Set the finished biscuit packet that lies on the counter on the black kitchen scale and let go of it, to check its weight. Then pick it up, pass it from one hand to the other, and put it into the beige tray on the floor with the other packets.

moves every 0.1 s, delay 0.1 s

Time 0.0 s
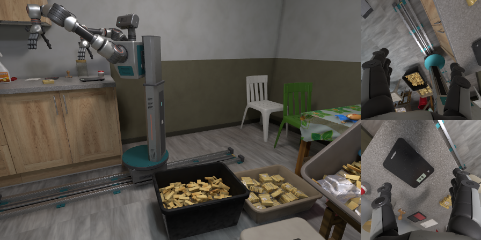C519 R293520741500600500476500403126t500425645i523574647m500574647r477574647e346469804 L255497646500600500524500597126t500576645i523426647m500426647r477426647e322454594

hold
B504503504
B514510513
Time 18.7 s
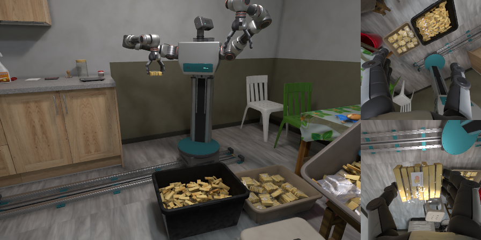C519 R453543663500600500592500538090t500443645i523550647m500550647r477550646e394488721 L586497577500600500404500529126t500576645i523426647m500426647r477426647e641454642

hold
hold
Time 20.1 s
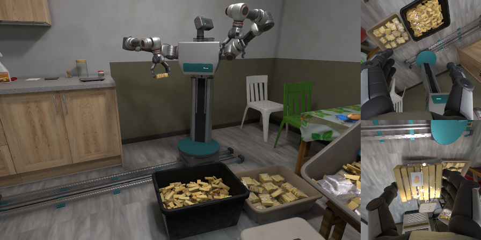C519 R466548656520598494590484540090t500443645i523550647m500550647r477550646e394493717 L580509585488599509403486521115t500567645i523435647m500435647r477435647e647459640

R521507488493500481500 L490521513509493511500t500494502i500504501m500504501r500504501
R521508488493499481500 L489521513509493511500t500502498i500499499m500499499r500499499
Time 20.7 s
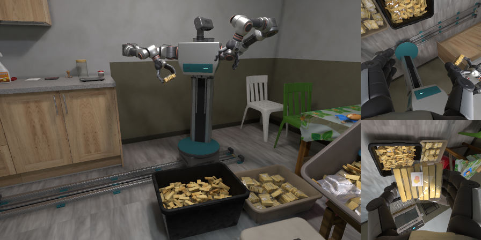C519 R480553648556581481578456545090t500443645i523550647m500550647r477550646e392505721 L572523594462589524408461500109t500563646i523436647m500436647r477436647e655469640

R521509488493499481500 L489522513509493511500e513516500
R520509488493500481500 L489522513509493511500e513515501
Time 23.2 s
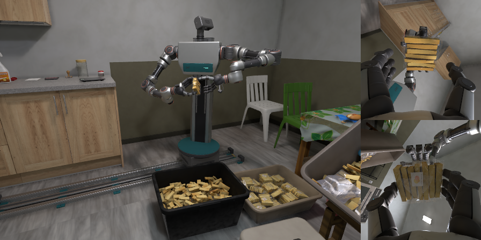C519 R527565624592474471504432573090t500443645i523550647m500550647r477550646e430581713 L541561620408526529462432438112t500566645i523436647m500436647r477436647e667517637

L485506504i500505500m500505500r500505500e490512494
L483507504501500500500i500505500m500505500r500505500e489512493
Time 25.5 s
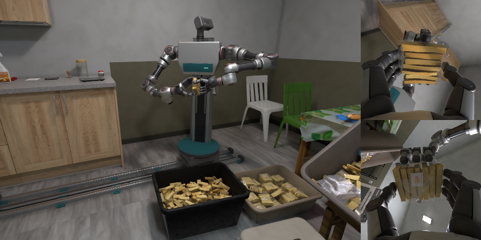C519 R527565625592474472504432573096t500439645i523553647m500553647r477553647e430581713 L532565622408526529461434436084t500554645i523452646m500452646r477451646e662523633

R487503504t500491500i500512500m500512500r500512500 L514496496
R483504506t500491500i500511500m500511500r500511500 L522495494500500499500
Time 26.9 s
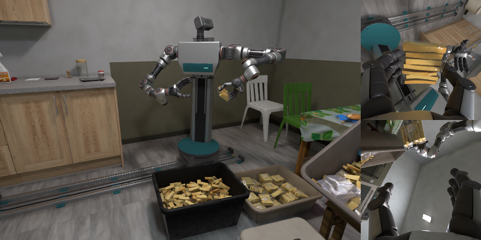C519 R517568628592474471504432573123t500429645i523569647m500569647r477569647e425579719 L585579625433568531426442467083t500553644i523453646m500453646r477452646e686514660

L542522511491508486500
L542522510490508486500
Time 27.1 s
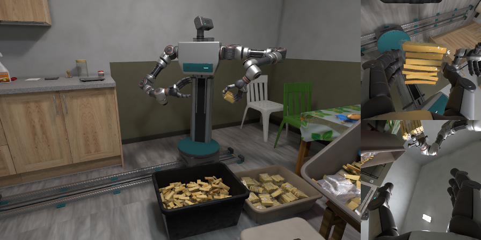C519 R517568628592474472504432573123t500429645i523569647m500569647r477569647e425579719 L594584627443577529418449475083t500553644i523453646m500453646r477452646e689513664

L542522510490507486500
L541522510490507486500
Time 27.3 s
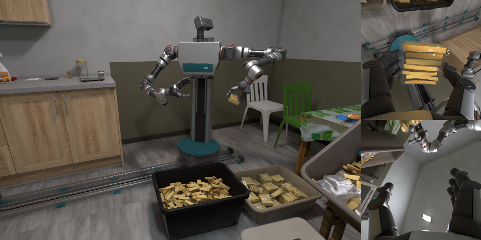C519 R517568628592474471504432573123t500429645i523569647m500569647r477569647e425579719 L604589629453584526412456483083t500553644i523453646m500453646r477452646e691513669

L541522511490507486500
L541522511490507486500
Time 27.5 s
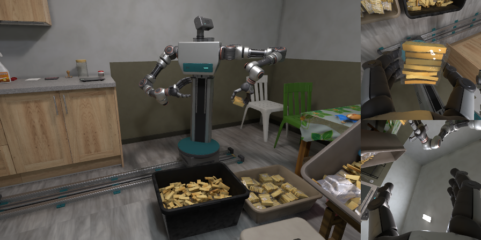C519 R517568628592474472504432573123t500429645i523569647m500569647r477569647e425579719 L613594631463590522407464491083t500553644i523453646m500453646r477452646e694512674

L541522510490507486500e507499523
Re499502499 L541522510490507486500e506500523
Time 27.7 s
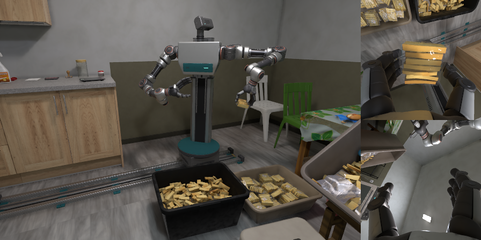C519 R517568628592474472504432573123t500429645i523569647m500569647r477569647e425579719 L622599634473595516404473498083t500554644i523453646m500453646r477452646e695511679

L540521510491507487500
L538520510492506489500
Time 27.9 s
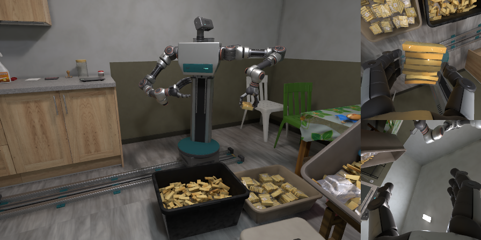C519 R517568628592474472504432573123t500429645i523569647m500569647r477569647e424580719 L632604636484598510401484505083t500554644i523453646m500453646r477452646e697511685

L535519510493505491500
R500500500 L530516508495503493500
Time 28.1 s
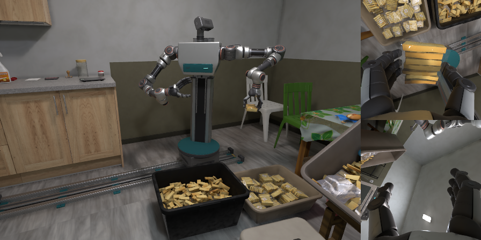C519 R517568628592474472504432573123t500429645i523569647m500569647r477569647e424580719 L640608638493600505401492510083t500554644i523453646m500453646r477452646e698510689

L526513506497502496500
L521511504499501498500
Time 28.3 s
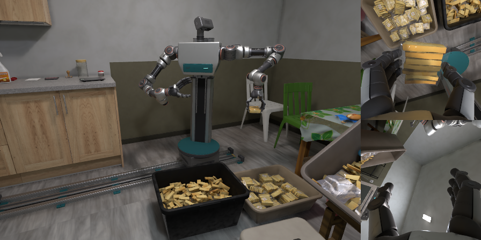C519 R517568628592474472504432573123t500429645i523569647m500569647r477569647e424580719 L647612640498600501401498513083t500554644i523453646m500453646r477452646e698509692

L516508503
L508504502
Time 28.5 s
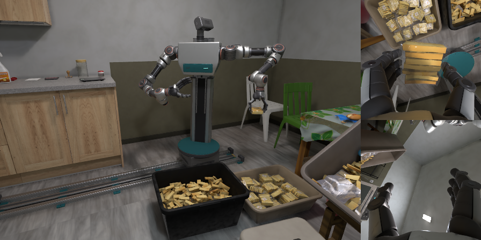C519 R517568628592474472504432573123t500429645i523569647m500569647r477569647e424580719 L652615640500600500401500514083t500554644i523453646m500453646r477452646e699508694

hold
L500500500
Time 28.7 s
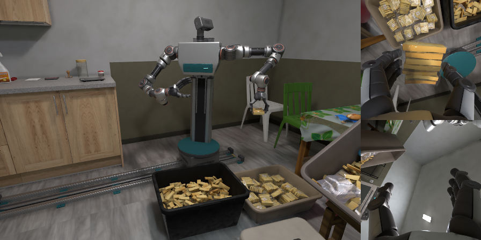C519 R517568628592474471504432573123t500429645i523569647m500569647r477569647e424580719 L654616641500600500401500514083t500554644i523453646m500453646r477452646e699507694

hold
Le501503502
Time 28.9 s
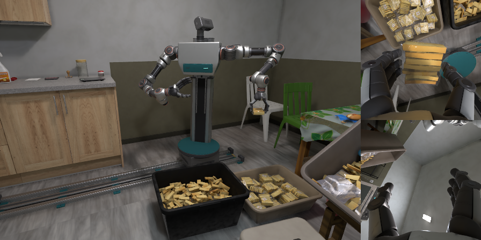C519 R517568628592474471504432573123t500429645i523569647m500569647r477569647e424580719 L654616641500600500401500514083t500554644i523453646m500453646r477452646e699507694

R500502500 L500502500
R500506500e501505500 L500506500e500507501
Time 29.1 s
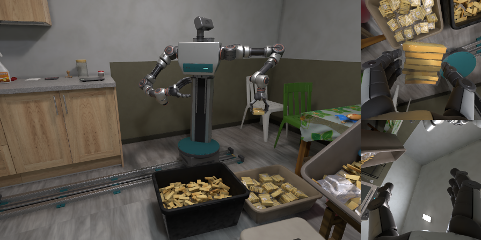C519 R517568628592474471504432573123t500429645i523569647m500569647r477569647e425579719 L654616641500600500401500514083t500554644i523453646m500453646r477452646e699508695

R500510500e500511500 L500510500e500511501
R500514500e499515500 L500513500e500515502
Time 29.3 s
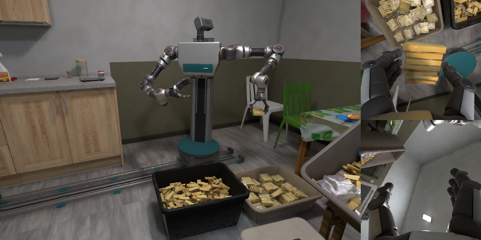C519 R517570628592474471504432573123t500429645i523569647m500569647r477569647e425580719 L654618641500600500401500514083t500554644i523453646m500453646r477452646e699509695

R500517500e499518500 L500517500e500518501
R500521500e500521500 L499521500e500521500
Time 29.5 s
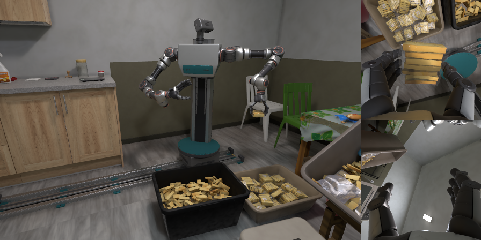C519 R517573628592474471504432573123t500429645i523569647m500569647r477569647e425583719 L654621641500600500401500514083t500554644i523453646m500453646r477452646e699512695

R500524500e501522500 L500524500e500522498
R500527500e502523501 L500526500e500522497
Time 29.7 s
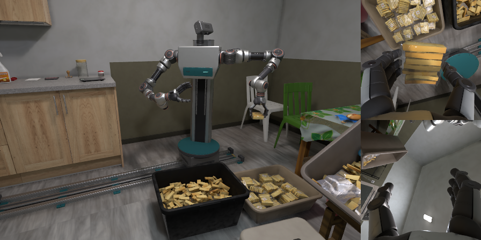C519 R517578628592474471504432573123t500429645i523569647m500569647r477569647e425588719 L654626641500600500401500514083t500554644i523453646m500453646r477452646e699517695

R500523500e501522500 L500523500e500521498
R500521500e500521500 L500521500e500521500
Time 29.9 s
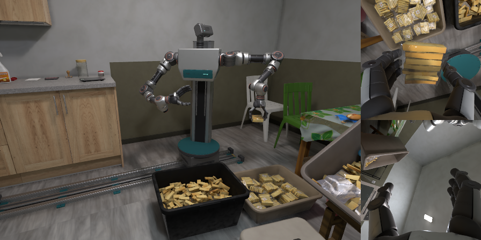C519 R517584628592474472504432573123t500429645i523569647m500569647r477569647e425593719 L654632641500600500401500514083t500554644i523453646m500453646r477452646e699522694

R500521500e500521500 L500521500e500521500
R500521500e500521500 L500521500e500521500
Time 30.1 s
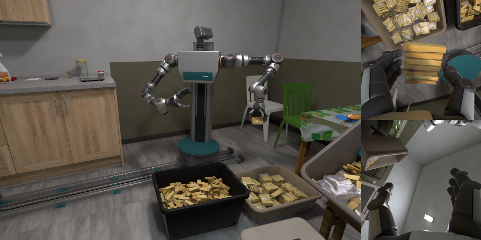C519 R517589628592474472504432573123t500429645i523569647m500569647r477569647e425598719 L654637641500600500401500514083t500554644i523453646m500453646r477452646e699526694

R500520500e499520500 L500519500e500520501
R500520500e500520500 L500520500e500520501
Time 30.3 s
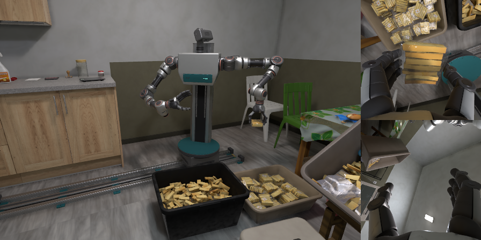C519 R517593628592474471504432573123t500429645i523569647m500569647r477569647e425602720 L654641641500600500401500514083t500554644i523453646m500453646r477452646e699531694

R500520500e500520500 L500520500e500520500
R500519500e500520500 L500519500e500520501
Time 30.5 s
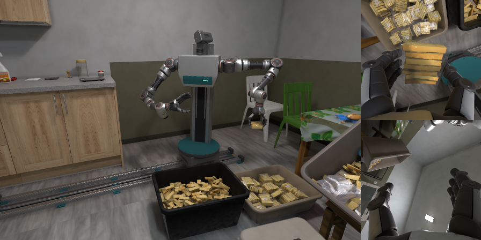C519 R517598628592474472504432573123t500429645i523569647m500569647r477569647e425607719 L654646641500600500401500514083t500554644i523453646m500453646r477452646e699535694

R500520500e500520500 L500520500e500520500
R500520500e500520500 L500520500e500520500
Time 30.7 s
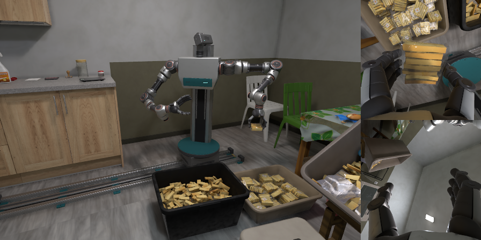C519 R517602628592474471504432573123t500429645i523569647m500569647r477569647e425611719 L654650641500600500401500514083t500554644i523453646m500453646r477452646e699540694

R500520500e500520500 L500519500e500520501
R500519500e500520500 L500519500e500520501
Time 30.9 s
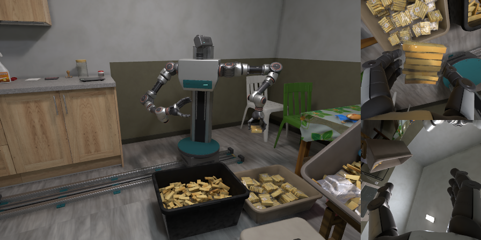C519 R517607628592474471504432573123t500429645i523569647m500569647r477569647e425615719 L654654641500600500401500514083t500554644i523453646m500453646r477452646e699544694

R500520500e500520500 L500520500e500520500
R500520500e500520500 L500520500e500520500
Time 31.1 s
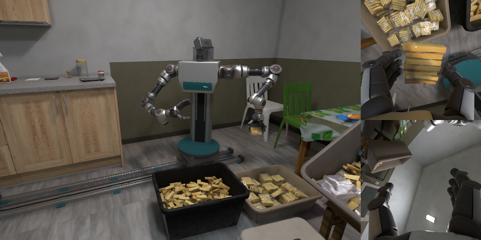C519 R517611628592474472504432573123t500429645i523569647m500569647r477569647e425620720 L654659641500600500401500514083t500554644i523453646m500453646r477452646e699549694

R500519500e499520500 L500519500e500519501
R500520500e499520500 L500519500e500520501
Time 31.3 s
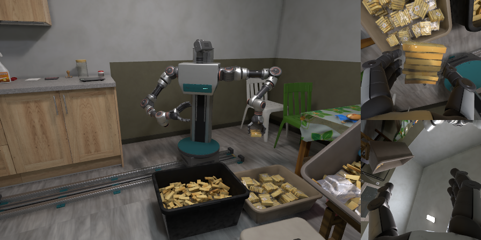C519 R517615628592474471504432573123t500429645i523569647m500569647r477569647e425624719 L654663641500600500401500514083t500554644i523453646m500453646r477452646e699553694

R500521500e500521500 L500520501e500521501
R500522500e501521500 L500522500e500521500
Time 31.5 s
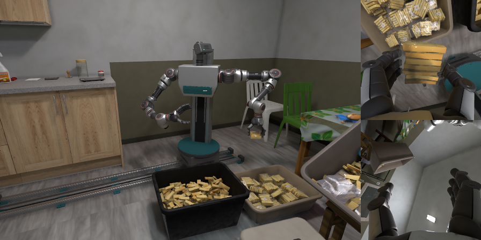C519 R517620628592474471504432573123t500429645i523569647m500569647r477569647e425629719 L654667641500600500401500514083t500554644i523453646m500453646r477452646e699557694

R500520500e500520500 L500520500e500520500
R500519500e500520500 L500519500e500519500
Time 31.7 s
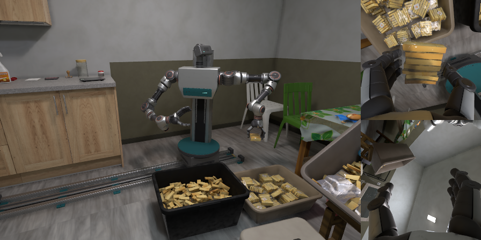C519 R517625628592474472504432573123t500429645i523569647m500569647r477569647e425633719 L654672641500600500401500514083t500554644i523453646m500453646r477452646e699562694

R500520500e500520500 L500520500e500520500
R500520500e500520500 L499520500e500520500
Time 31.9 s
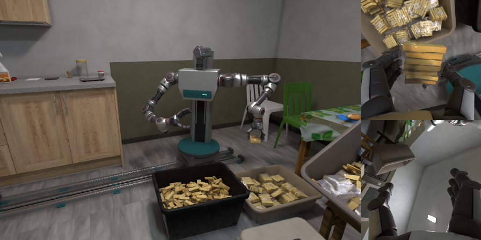C519 R517629628592474471504432573123t500429645i523569647m500569647r477569647e425638719 L654676641500600500401500514083t500554644i523453646m500453646r477452646e699566694

R500519500e499520500 L500519500e500520501
R500520500e499521500 L500519500e500521501
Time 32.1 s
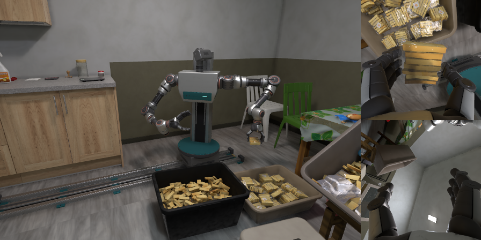C519 R517633628592474471504432573123t500429645i523569647m500569647r477569647e425642719 L654681641500600500401500514083t500554644i523453646m500453646r477452646e699571694

R500519500e499521500 L500519500e500521502
R500516500e499520500 L500516500e501520504
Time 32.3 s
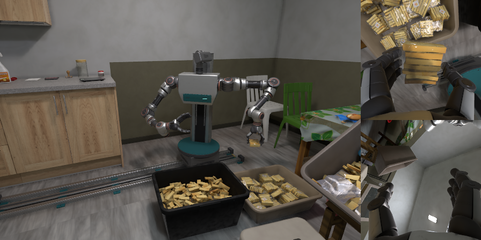C519 R517638628592474471504432573123t500429645i523569647m500569647r477569647e425647719 L654685641500600501401500514083t500554644i523453646m500453646r477452646e699575694

R500512500e499515500 L500512500e500515503
R500508500e499509500 L500507500e500509501
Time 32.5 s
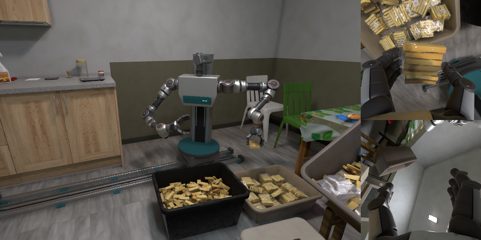C519 R517641628592474471504432573123t500429645i523569647m500569647r477569647e425651719 L654689641500600500401500514083t500554644i523453646m500453646r477452646e699580695

L500504500
hold
